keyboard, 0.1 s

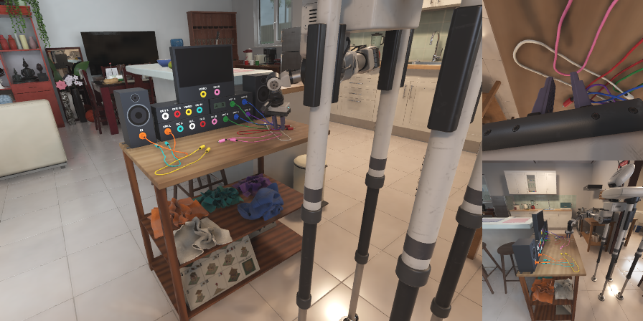R 166 363 1248, 14 96 23, -84 0 54, 26. Base. Camera 1209, -2 39 92, 100 5 0

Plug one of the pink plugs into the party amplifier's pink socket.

> a6 r6 s3 q3
